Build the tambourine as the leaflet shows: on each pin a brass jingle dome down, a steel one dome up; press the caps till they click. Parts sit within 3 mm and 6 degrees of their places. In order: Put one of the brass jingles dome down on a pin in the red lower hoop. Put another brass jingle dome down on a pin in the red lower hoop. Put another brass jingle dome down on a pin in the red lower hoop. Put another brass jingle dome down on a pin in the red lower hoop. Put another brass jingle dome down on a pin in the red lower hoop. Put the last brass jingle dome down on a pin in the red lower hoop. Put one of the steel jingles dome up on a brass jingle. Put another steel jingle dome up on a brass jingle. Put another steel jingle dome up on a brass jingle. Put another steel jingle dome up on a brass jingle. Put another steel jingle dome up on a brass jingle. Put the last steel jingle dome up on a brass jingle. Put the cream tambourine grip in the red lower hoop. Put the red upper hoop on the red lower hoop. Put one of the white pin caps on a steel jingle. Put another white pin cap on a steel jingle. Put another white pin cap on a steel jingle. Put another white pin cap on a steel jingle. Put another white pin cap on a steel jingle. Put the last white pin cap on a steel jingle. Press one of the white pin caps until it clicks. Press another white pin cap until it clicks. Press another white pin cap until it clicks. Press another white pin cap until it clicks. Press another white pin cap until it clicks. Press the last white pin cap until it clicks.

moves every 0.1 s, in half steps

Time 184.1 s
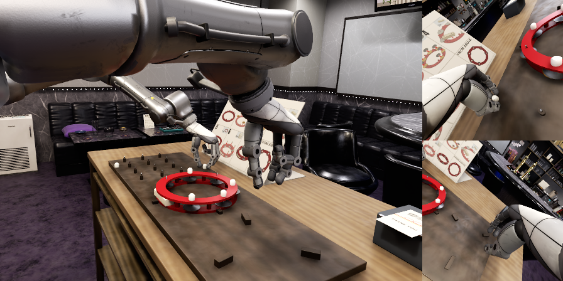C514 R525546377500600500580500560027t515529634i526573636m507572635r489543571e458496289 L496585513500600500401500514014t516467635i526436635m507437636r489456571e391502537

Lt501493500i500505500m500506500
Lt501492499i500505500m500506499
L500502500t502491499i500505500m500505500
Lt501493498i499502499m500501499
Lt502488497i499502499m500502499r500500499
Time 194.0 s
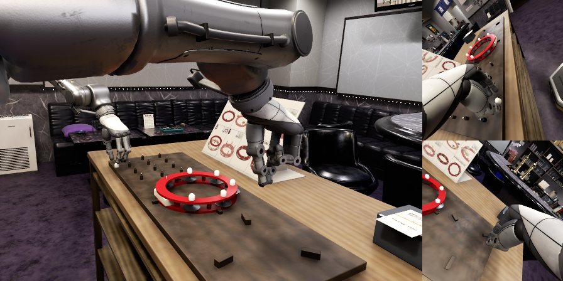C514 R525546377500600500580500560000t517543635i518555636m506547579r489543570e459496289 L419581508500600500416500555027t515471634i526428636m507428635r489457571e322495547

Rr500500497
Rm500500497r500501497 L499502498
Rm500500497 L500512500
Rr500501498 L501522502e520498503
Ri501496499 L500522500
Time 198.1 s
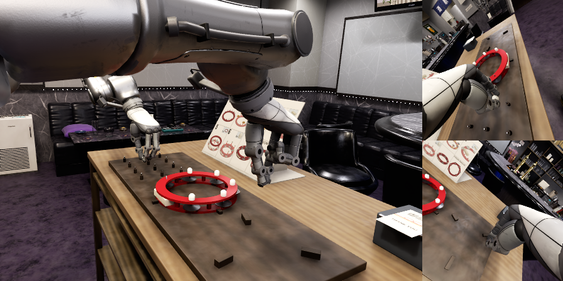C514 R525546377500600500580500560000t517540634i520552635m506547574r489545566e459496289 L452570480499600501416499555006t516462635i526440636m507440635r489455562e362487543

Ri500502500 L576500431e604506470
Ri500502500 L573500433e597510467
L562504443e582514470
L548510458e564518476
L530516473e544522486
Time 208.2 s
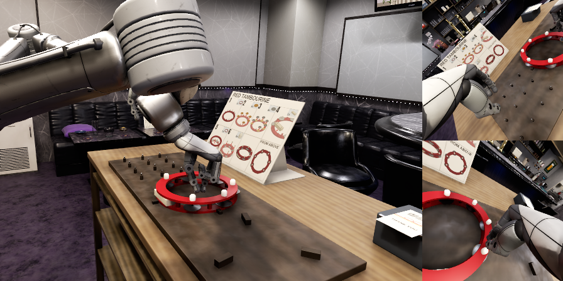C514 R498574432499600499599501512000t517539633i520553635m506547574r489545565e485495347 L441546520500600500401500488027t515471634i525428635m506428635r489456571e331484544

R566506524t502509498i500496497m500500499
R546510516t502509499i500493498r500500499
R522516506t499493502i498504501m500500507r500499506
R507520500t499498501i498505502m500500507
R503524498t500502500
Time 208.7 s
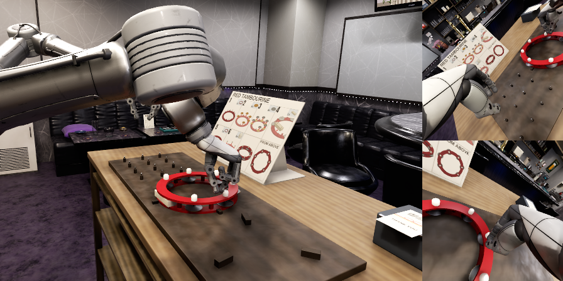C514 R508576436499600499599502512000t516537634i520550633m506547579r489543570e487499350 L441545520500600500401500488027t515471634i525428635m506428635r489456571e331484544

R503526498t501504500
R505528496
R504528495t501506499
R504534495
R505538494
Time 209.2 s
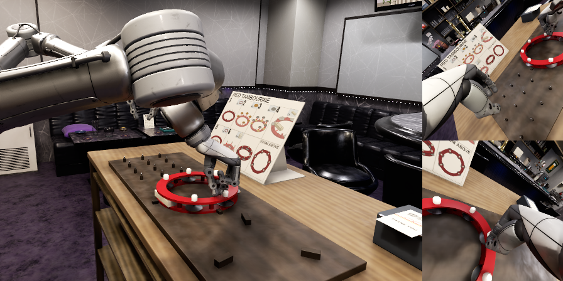C514 R508578436499600499599501512000t516537635i520548633m506547580r489544571e487500350 L441545520500600500401500488027t515471634i525428635m506428635r489456571e332484544

R505540494i499510503
Rt501504499
hold
Ri499513504
Rt500503498i499509502r500500499
R505536494t501508496i500504500m500500497r500500497
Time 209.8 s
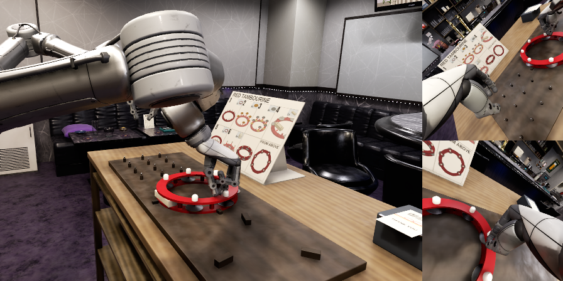C514 R508578436498600500599502512000t516537634i520548632m506547580r489544571e487500350 L441545520500600500401500488027t515471634i525428635m506428635r489456571e332484544

R505522494t502512495i501500499
R506502498i501501500m500500496r500500497
R510486507t502512496m500500497r500500497
R514474527499500498500t502508497i500506502m500500497r500500497
R523476555t500501500i498512505m500500497r500500497
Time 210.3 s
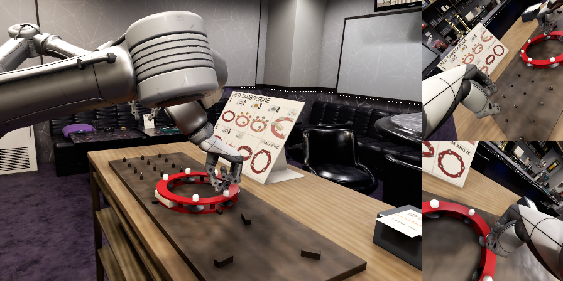C514 R510576439498600499599502512000t517539632i521550631m506547575r489544566e487499352 L442546520500600500401500488027t515471634i525428635m506428635r489456571e332484544

R529488578t500499500m500500497r500501497
R527500579
R522508561t501504499i501496498r500501500
R512516533t502511497i502489495m500501499r500501499
R503520510t502512497i501488495m500501498r500501498
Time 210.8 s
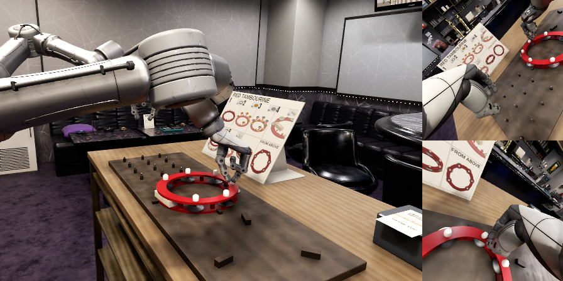C514 R516576455498600497599502512000t517540632i520556634m506547572r489545564e487503368 L442546520500600500401500488027t515471634i525428635m506428635r489456571e331484544

R497520500i501493498m500500497
R496524501t500500501i499501501m500500497r500501497
R498522501t500497501i499503501r500501499
R496526501m500500501r500500501
R496532501i499505502m500500503r500499503
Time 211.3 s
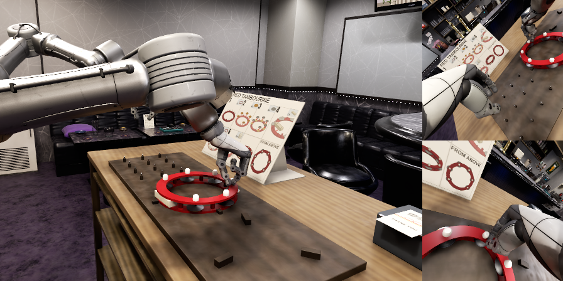C514 R517579455500600499599501512000t517539633i520553632m507548569r489546561e487504368 L441545520500600500401500488027t515471634i525428635m506428635r489456571e331484544

R496536501t501506499i500500501m500500504r500499503
R494536499t502512497i501495499m500500501r500500501
R494536499t503513496i501494499m500500498r500500499
Rr500501498
Rt503513496m500501497r500501498
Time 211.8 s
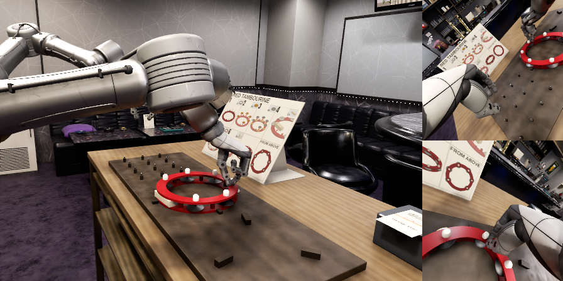C514 R517579455500600500599500511000t517539633i520551632m507548570r489546562e487504368 L441545520500600500401500488027t515471634i525428635m506428635r489456571e332484544

R493534500i501494498r500501498
R493518500
R492504503t503514496
R494500502
R494502502t501514496i500493497
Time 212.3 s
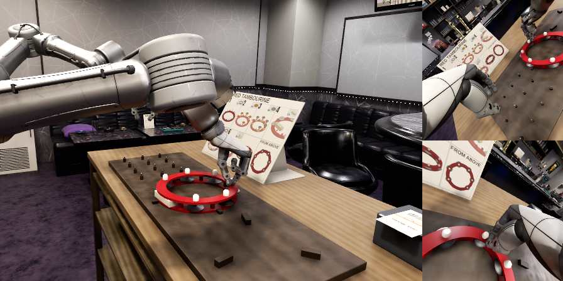C514 R517578455499600499599501511000t517540634i520551633m507549568r489547561e487504368 L442546520500600500401500488027t515471634i525428635m506428635r489456571e332484544

R494508502t501514496
R494514502t500498501i498506503m500498512r500497511
R494522499t500499500i499503502
R496530498t501506498i500501500m500499509r500498508
R497538500t502514496i501495498m500501499r500500499
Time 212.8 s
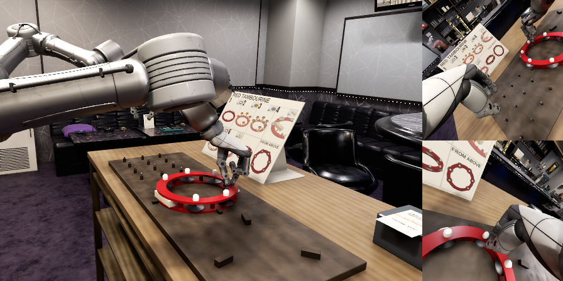C514 R517578455500600499599500512000t517538634i519551634m507547579r489544571e487504368 L441545520500600500401500488027t515471634i525428635m506428635r489456571e331484544

R494542499t502517495i502492496m500500496
R494542499t502517495r500500497
Rt502516495i501493497m500500497r500500497
Rt502516495m500500497r500500497
Rt502516495m500500497r500500497
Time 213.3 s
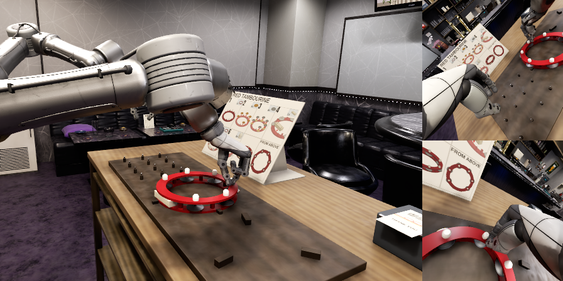C514 R517579455500600500599500512000t517540634i519550633m507547574r489544566e487505368 L441545520500600500401500488027t515471634i525428635m506428635r489456571e332484544

R493538497t501516495m500500497r500501497
R493522497t501516495m500500497r500501497
R493504500t501516495m500500497r500501497
R494502499t501516495m500501497
Rt501515495r500501498
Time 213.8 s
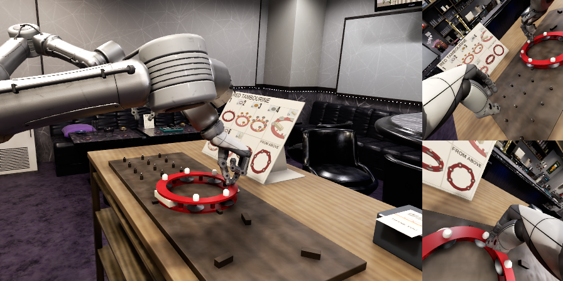C514 R517578456499600499599501512000t517541634i519551633m507547569r489545561e487504369 L442546520500600500401500488027t515471634i525428635m506428635r489456571e332484544

R494508499t502515495m500501498
R494516499t502515495r499502499
R497524500t502515495
R497530500t502515495
R496536498t502515495
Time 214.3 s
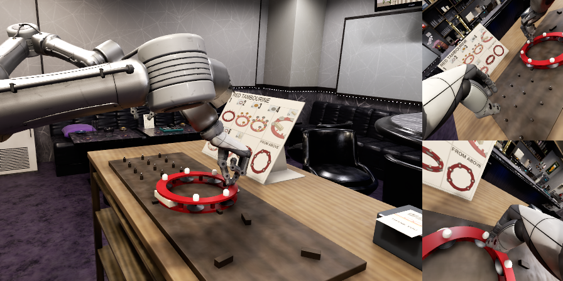C514 R517578456500600499599500512000t517541635i519551633m507548568r489547560e487504369 L441545520500600500401500488027t515471634i525428635m506428635r489456571e331484544

R494542499t502515495
Rt502516495
R494542499t502516495
Rt502516495
Rt502516494
R496540498t502516494
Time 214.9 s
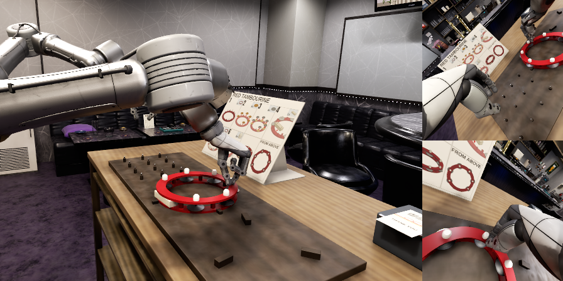C514 R517579456500600500599500512000t517540635i519551633m507548568r488547560e487505369 L441545520500600500401500488027t515471634i525428635m506428635r489456571e332484544

R496522498t501516494
R496506498t501516495
R496502498t501516495
Rt502516495
R493508497t502516495
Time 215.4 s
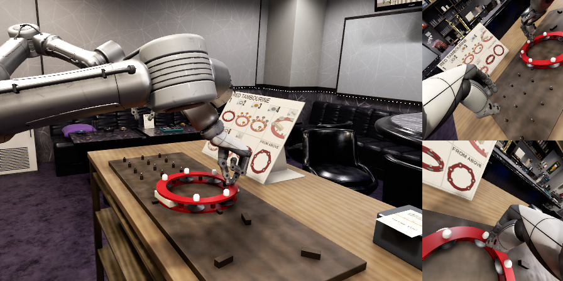C514 R517578456499600499599501512000t517541635i519552634m507548568r488547560e487504369 L441546520500600500401500488027t515471634i525428635m506428635r489456571e331484544

R496516498t502515495
R496524498t502515494i502491496
R496530498t502515494
R496538498t502515495
R496542498t501515495
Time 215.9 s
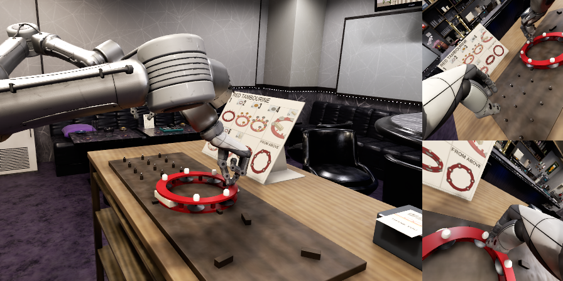C514 R517579456500600500599500511000t517540634i519551633m507548568r488547560e487504369 L441545519500600500401500488027t515471634i525428635m506428635r489456571e332484544

Rt502516495
R494542499t502516495
Rt502516495
Rt502516495
Rt502516495
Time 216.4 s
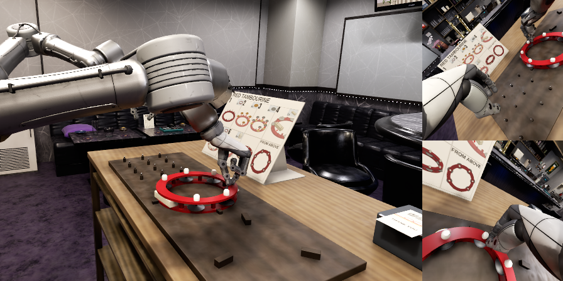C514 R517579456500600500599500511000t517540635i520551633m507548568r488547560e487505369 L441545520500600500401500488027t515471634i525428635m506428635r489456571e332484544

Rt502516495
Rt502516494
Rt502516494
Rt502516494
Rt502516495
R495540496t502516495
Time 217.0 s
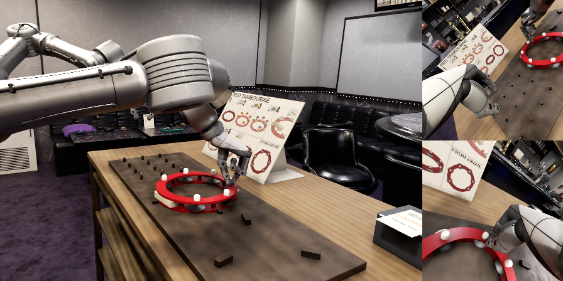C514 R517579456500600500599500512000t517540634i520550633m507548568r488547560e487505369 L441545520500600500401500488027t515471634i525428635m506428635r489456571e332484544

R495528496t502516495
R495512496t502516495
R496500501t502516495
R495490506t502516495
R494492512t502516495
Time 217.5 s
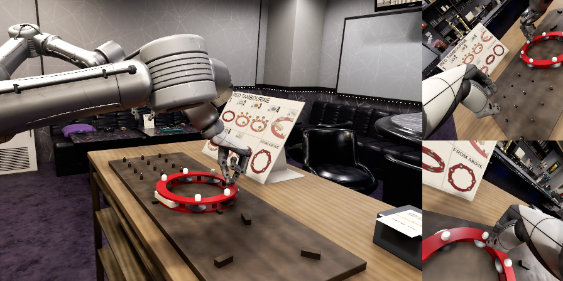C514 R517578457499600498599502512000t517542634i519553634m507548568r488547560e487504369 L442546520500600500401500488027t515471634i525428635m506428635r489456571e331484544

R492498513t502515495
R494504509t501514495
R495502504t501514495
Rt501514495
Rt501514495
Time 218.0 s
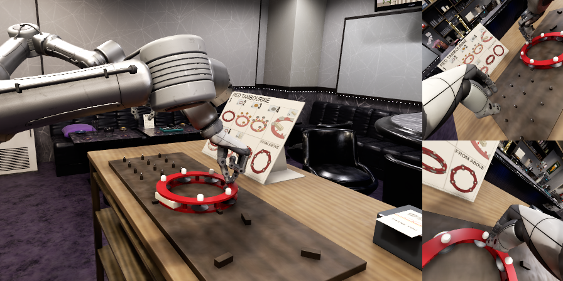C514 R516578458499600498599501512000t517542634i519553634m507548568r488547560e486504371 L442545520500600500401500488027t515471634i525428635m506428635r489456571e331484544

R499498498t501514495 L499498498
Rt501514495
Rt503513495i501490496
Ri501491496
Rt502512495
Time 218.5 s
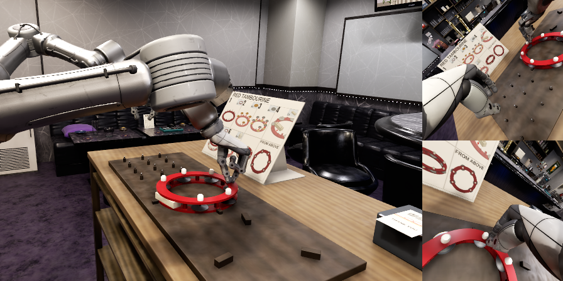C514 R516578458499600498599501512000t517542634i519553634m507548568r488547560e487504371 L441545520500600500401500488027t515471634i525428635m506428635r489456571e331484544

Rt501506497i500497499m500501498r500501498
Rt500501499i499502501m500501500r500499500
Rm500499503r501498503
Ri500501500m500499505r501498504
Ri501499499m500499505r500499504
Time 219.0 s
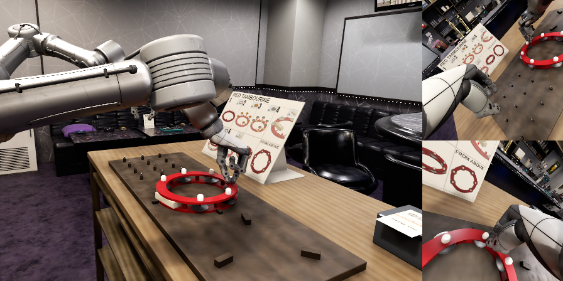C514 R516578458499600498599501512000t517542634i518556635m507548570r489545562e486504371 L441545520500600500401500488027t515471634i525428635m506428635r489456571e331484544

Rt502508497i502493497
Rt502512495i502489495m500500499r499500500
Rt502511496i501490496m500500497r500501498
Rt500501500i500499500r500501497
R498492497502500499500t500499500i499500500r500500499
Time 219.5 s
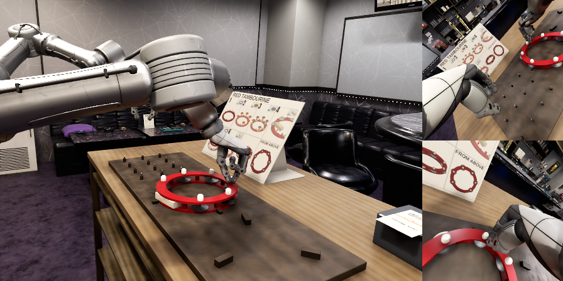C514 R516578458499600498599501512000t517543633i519556635m507548569r489546561e487504371 L441545520500600500401500488027t515471634i525428635m506428635r489456571e331484544

R498484497503500498500m500500501r500499501
R498478497503500498500i500499500m500500503r500499503
R499476498t501504499i501496499
R500480500t502509497i502491496
R500488503t502511496i502489495m500500498r500501499
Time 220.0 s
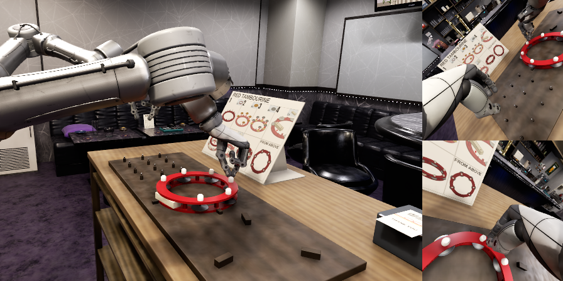C514 R516573459500600500599500512000t517543633i519555634m507548572r489545564e486501370 L441545520500600500401500488027t515471634i525428635m506428635r489456571e331484544

R499496508t500502499i500498499m500500497r500501497
R498500511t500499500i499501500r500501498
R497502510m500500501r500499500
R498504504m500500503r500499502
Rt501504499i501496499r500499503
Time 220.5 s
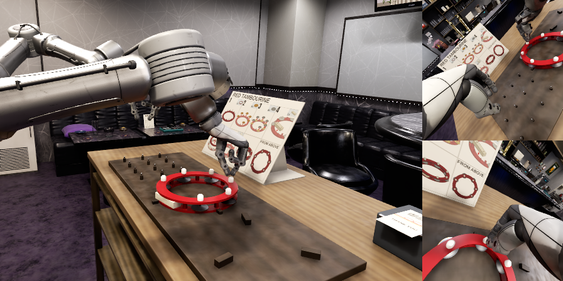C514 R516574461500600500599500512000t517542633i518556635m507548572r489545563e486502373 L441545520500600500401500488027t515471634i525428635m506428635r489456571e331484544

Rt502509497i502491497m500500501r500500501
Rt502511497i502489496m500500498r500501499
Rt500502500i500498500m500500497r500501497
Rt500499500i499500500
R499502496m500500501r500499500
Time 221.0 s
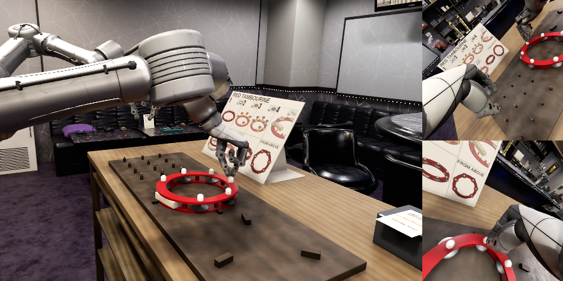C514 R516574461500600500599500512000t517542633i519556635m507548570r489546562e486502373 L441545520500600500401500488027t515471634i525428635m506428635r489456571e331484544

R499506496t499495501i499503501m500499511r501498510
R499512496t500498501i500502501
R500512497i500501501
R499516498t500501500i499503500r500500502
R498520497t500502500i499503500
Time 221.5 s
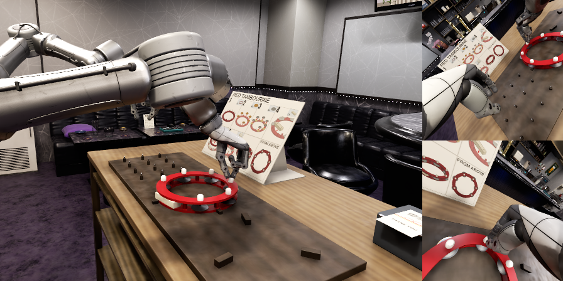C514 R516575461501600500599499512000t517540634i518556635m507547581r490544572e486503373 L441545520500600500401500488027t515471634i525428635m506428635r489456571e331484544

R498524497t500502500i499503500
R498526497
Rt500499500i500504501
R496526495t501504499i501498500m500500499r500500499
Rt500506498i500496499m500500497r500500497
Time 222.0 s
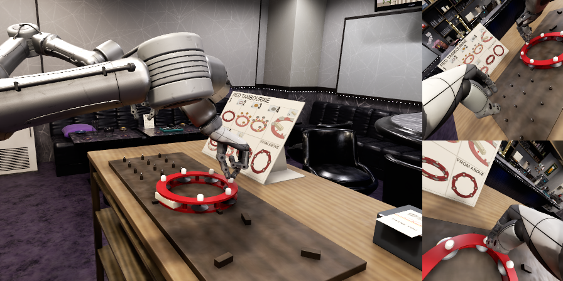C514 R517576461501600501599499512000t517541634i519556634m507547580r490544571e486503373 L441545520500600500401500488027t515471634i525428635m506428635r489456571e332484544

Rt500506498m500500496
R495522496t500506498i500497499r500500497
R495508496t500506498m500500497r500500497
R495494496t500505499m500500497
R490490497t500505499r500501498
